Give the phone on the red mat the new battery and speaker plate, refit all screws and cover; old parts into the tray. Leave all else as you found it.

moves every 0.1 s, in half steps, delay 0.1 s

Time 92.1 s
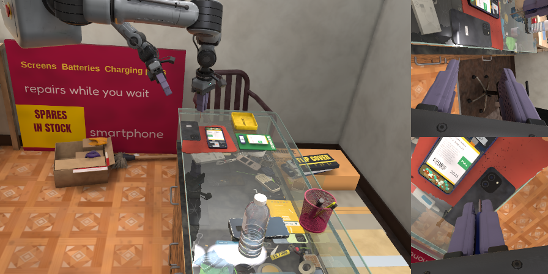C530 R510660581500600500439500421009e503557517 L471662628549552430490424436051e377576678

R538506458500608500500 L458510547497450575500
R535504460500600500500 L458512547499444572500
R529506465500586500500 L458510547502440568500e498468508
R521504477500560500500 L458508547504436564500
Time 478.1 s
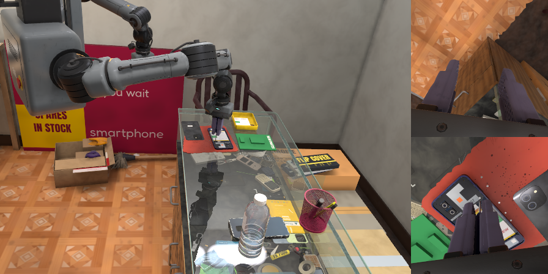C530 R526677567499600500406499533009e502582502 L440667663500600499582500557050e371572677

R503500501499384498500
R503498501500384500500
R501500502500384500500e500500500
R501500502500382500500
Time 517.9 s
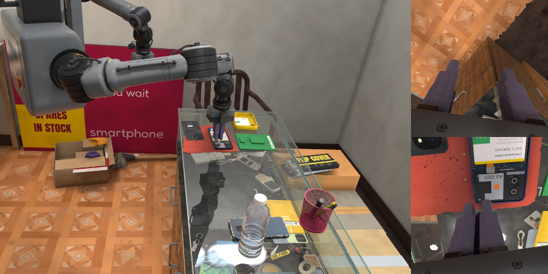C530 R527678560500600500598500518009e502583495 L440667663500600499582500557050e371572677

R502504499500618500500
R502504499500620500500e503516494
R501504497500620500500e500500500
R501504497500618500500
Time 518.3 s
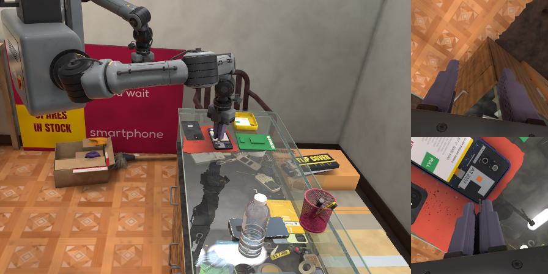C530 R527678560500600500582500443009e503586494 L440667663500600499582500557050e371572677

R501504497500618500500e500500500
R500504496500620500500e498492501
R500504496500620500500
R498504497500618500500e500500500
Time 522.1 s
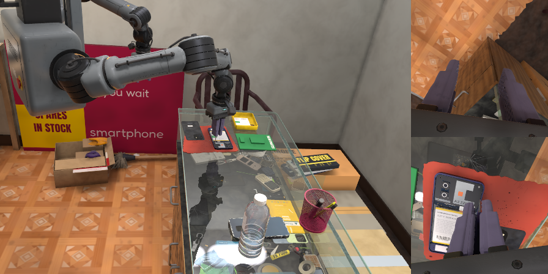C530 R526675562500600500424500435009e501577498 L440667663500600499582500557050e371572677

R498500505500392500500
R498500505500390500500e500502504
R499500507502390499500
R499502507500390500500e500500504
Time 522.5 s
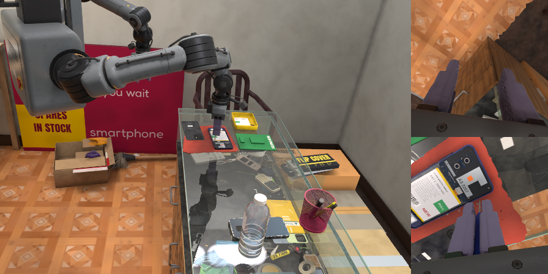C530 R525675564500600500499500400009e501578499 L440667663500600499582500557050e371572677

R499500507500392500500
R499500507500392500500e499498507
R498498505500390500500e501504502
R498500505500390500500
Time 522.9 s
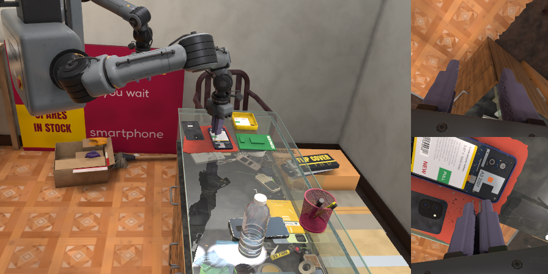C530 R525675566500600500574500432009e501577501 L440667663500600499582500557050e371572677

R499500507500392500500e500502504
R499500507500390500500
R498502505500390500500e500502504
R498498505500392500500
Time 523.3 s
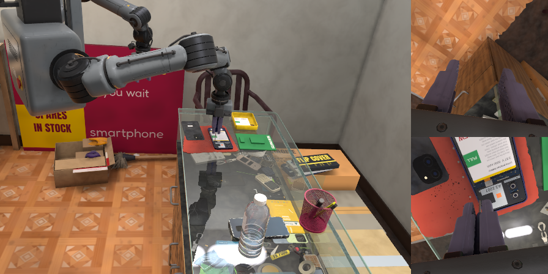C530 R525675567500600500599500510009e501577502 L440667663500600499582500557050e371572677

R498502504500396500500e502504503
R498502505500408500500
R499510503500442500500
R500512504500476500500
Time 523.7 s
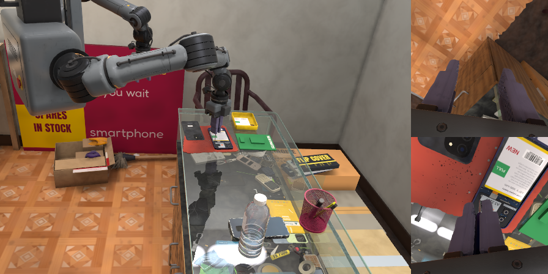C530 R525675568500600500564500577009e501577503 L440667663500600499582500557050e371572677

R500512500
R500508500
R500506500500500500500
R500506500
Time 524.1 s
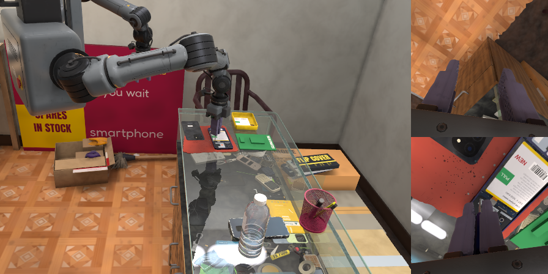C530 R525677568500600500555500583009e501578504 L440667663500600499582500557050e371572677

hold
hold
hold
hold
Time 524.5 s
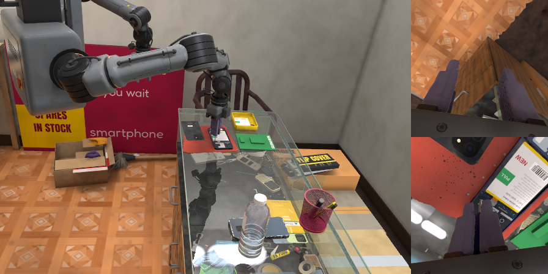C530 R525678568500600500555500583009e501578505 L440667663500600499582500557050e371572677

hold
hold
R501504502500522500500
R501504502500546500500
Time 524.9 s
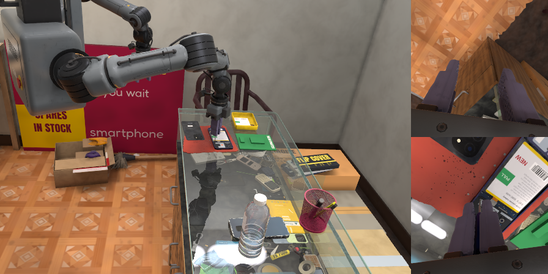C530 R525678568500600500557500582009e501578505 L440667663500600499582500557050e371572677

R501504502500568500500
R502504499500586500500
R502504499500602500500
R502504499500614500500
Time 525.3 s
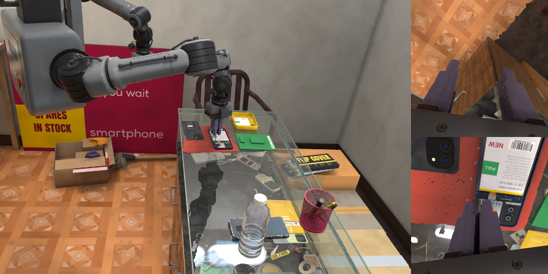C530 R525678569500600500592500539009e502581504 L440667663500600499582500557050e371572677

R502504499500618500500
R502504499500618500500e502512496
R501504497500618500500e500502500
R501504497500618500500e501504497
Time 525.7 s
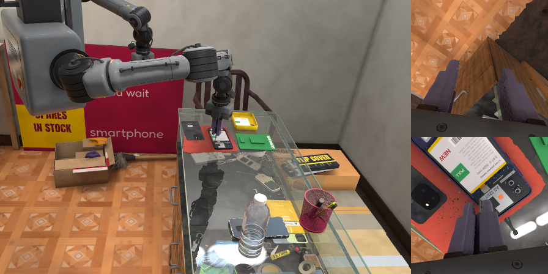C530 R526678569500600500593501463009e503586503 L440667663500600499582500557050e371572677

R501504497500620500500e500500500
R501504497500620500500
R500504496500618500500e501502497
R500504496498618501500
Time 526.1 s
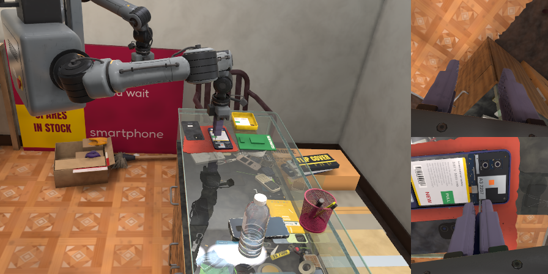C530 R526678568500600501517501402009e503586502 L440667663500600499582500557050e371572677

R498504497498618501500e499496503
R498504497500618500500
R495504496500618500500e499496498
R495504496500618500500
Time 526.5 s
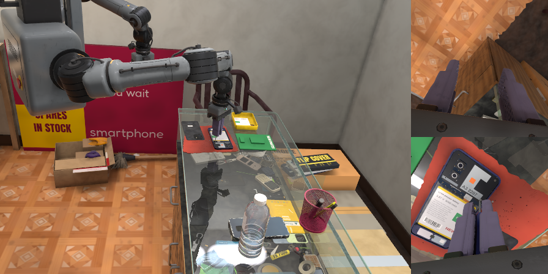C530 R526678568500600500434500425009e503586501 L440667663500600499582500557050e371572677

R496504498498618501500e500502500
R496504498498620501500e499498503
R497504499500620500500e500498500
R496504500500618500500e500500500
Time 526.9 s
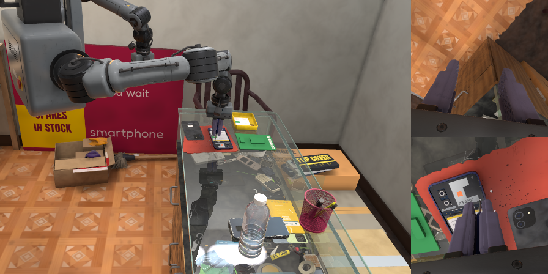C530 R526678567500600500400500505009e503586501 L440667663500600499582500557050e371572677

R496504500500618500500e501504497
R496504500500616500500e500500500
R496504500501606502500
R498504501501590502500e502508499
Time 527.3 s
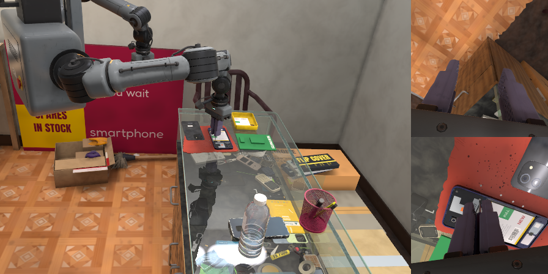C530 R525678568500600500440500580009e503585501 L440667663500600499582500557050e371572677

R500504500500554500500
R500504500500518500500
hold
hold
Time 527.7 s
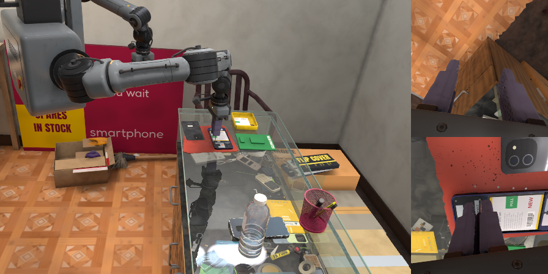C530 R525678568500600500470500595009e503586501 L440667663500600499582500557050e371572677

hold
R497492499500498500500
R496480498500490500500
R499482498500458500500
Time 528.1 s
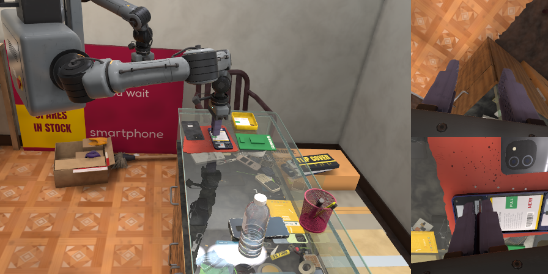C530 R525677568500600500470500595009e503586501 L440667663500600499582500557050e371572677

R500492500500422500500
R498500501500402500500e495480507
R499500498499394498500
R499498498499390498500
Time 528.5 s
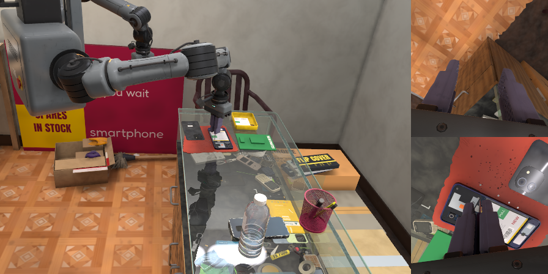C530 R524675568500600500420500560009e503583501 L440667663500600499582500557050e371572677

R499498498500390500500e494478506
R497500499500390500500
R497500499500388500500
R499500498500388500500e498496501
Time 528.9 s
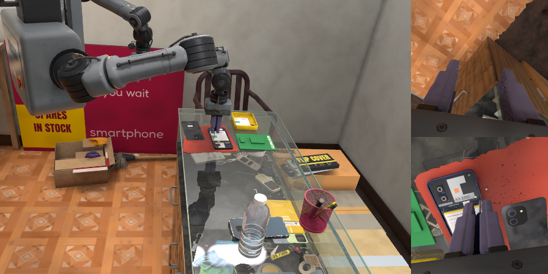C530 R524675567500600500402500479009e501578502 L440667663500600499582500557050e371572677

R500498500500390500500
R499500498500390500500e500500500
R497500499500390500500
R497500499500388500500e501504497
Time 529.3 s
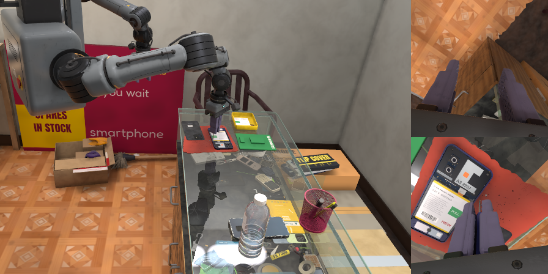C530 R524675567500600500451500413009e501577502 L440667663500600499582500557050e371572677

R499498498500388500500
R498500497500390500500e501502497
R497500499500390500500
R497502499500390500500e502504499
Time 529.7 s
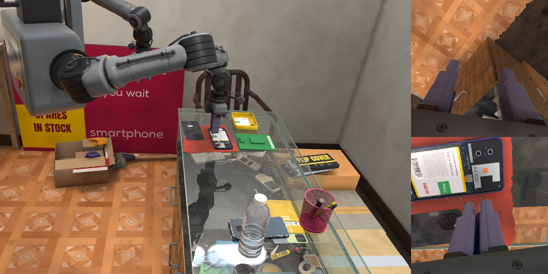C530 R523675567500600500534500406009e501577502 L440667663500600499582500557050e371572677

R499500498500390500500
R499500498500388500500e500500496
R497498499500388500500
R499500498500390500500e499496498
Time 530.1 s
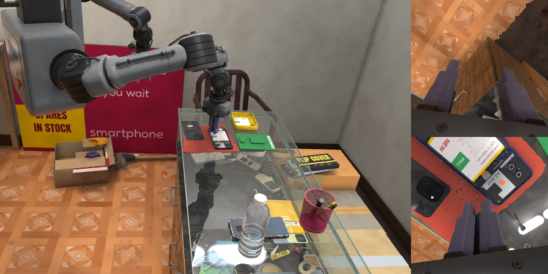C530 R523675566500600500593500464009e501577501 L440667663500600499582500557050e371572677

R500500500500390500500e502504495
R499500498500390500500
R498500497500390500500e502504495
R499498498500400500500
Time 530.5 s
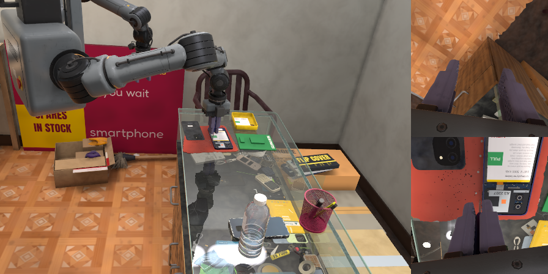C530 R522675566500600500593500537009e501576501 L440667663500600499582500557050e371572677

R499500498500416500500
R498500501500450500500
hold
hold
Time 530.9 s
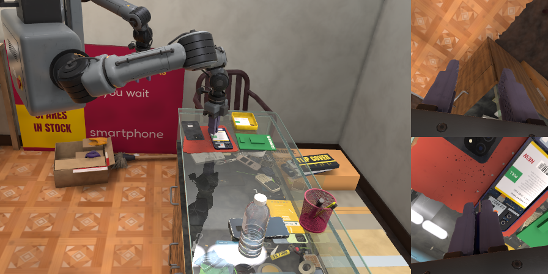C530 R522675566500600500555500583009e500576501 L440667663500600499582500557050e371572677

hold
R494508501
R489516504
R490518503
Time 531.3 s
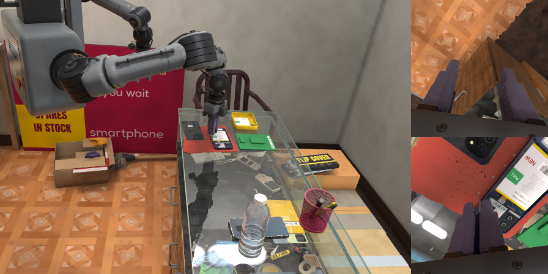C530 R521676566500600500555500583009e500576501 L440667663500600499582500557050e371572677

R497514502500498500500
R500510500
R502508499
R500506500
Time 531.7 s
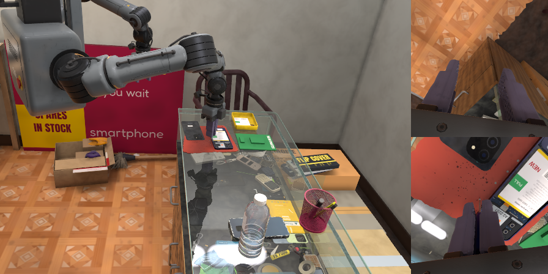C530 R520679566500600500555500584009e501578502 L440667663500600499582500557050e371572677

R500504500
R500502500
hold
hold
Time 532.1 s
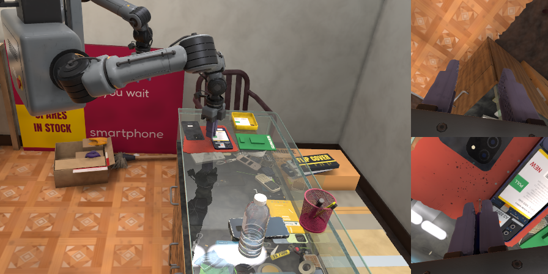C530 R520679566500600500555500584009e501578502 L440667663500600499582500557050e371572677

hold
R500498500
R500492500
R500482500
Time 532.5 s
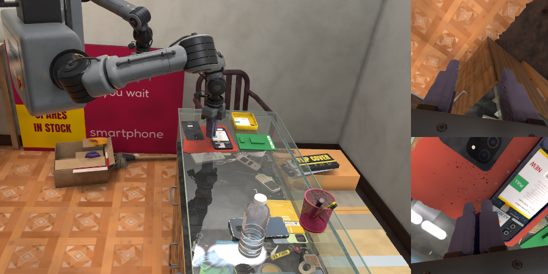C530 R520679566500600500555500584009e501578502 L440667663500600499582500557050e371572677

R503476498
R519480496
R538488494
R559494490
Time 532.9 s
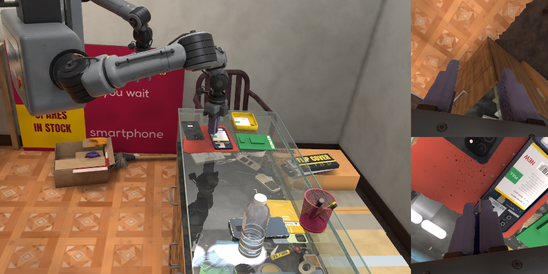C530 R523675566500600500555500584009e500576501 L439667663500600499582500557050e371572677

R573500486
R568502487
R554502490
R533508493
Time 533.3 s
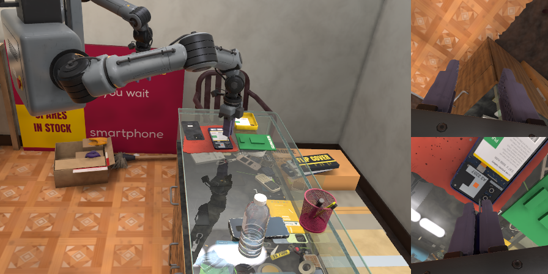C530 R538675563500600500555500584009e501577503 L440667663500600500582500557050e371572677

R514514497
R503510501
hold
hold
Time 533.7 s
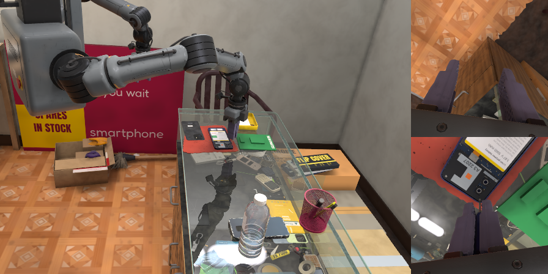C530 R541677562500600500555500584009e501579505 L439667663500600499582500557050e371572677

hold
hold
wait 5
R500504500
R502506499
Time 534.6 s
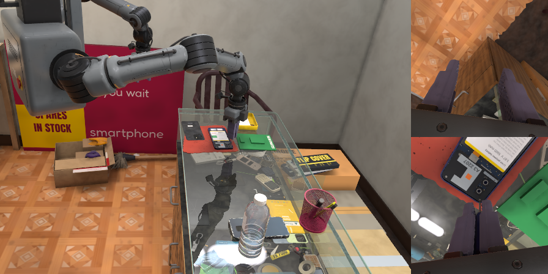C530 R541677562500600500555500584009e501579505 L440667663500600499582500557050e371572677

R502506499
R500506500
hold
hold
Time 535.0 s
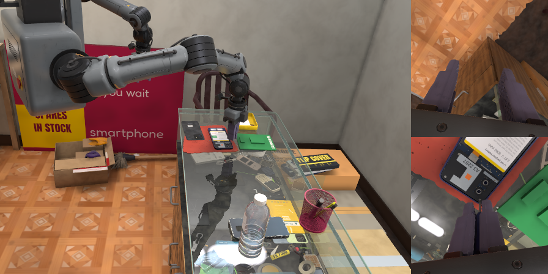C530 R541678562500600500555500584009e501580505 L440667663500600499582500557050e371572677

hold
hold
hold
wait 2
R500504500500524500500
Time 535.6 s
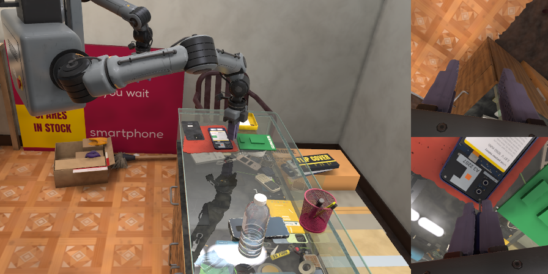C530 R541678562500600500555500584009e501580505 L440667663500600499582500557050e371572677

R500504500500548500500
R500504500500568500500
R500504500500586500500
R503504501500602500500
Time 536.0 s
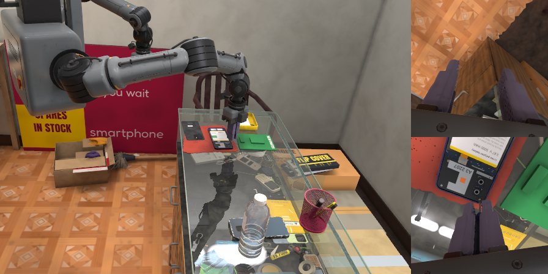C530 R541678562500600500573500568009e502582505 L440667663500600499582500557050e371572677

R503504501500612500500
R502504499500618500500
R502504499502620499500e505520493
R501504497502618499500e502506495
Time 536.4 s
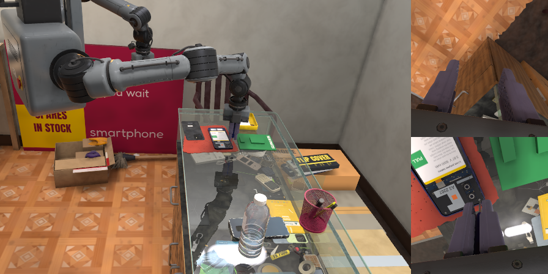C530 R542678563500600499599500485009e503587504 L440667663500600499582500557050e371572677

R502504496500618500500
R502504496500618500500e500500500
R501504497500618500500
R500504496500618500500e501500502
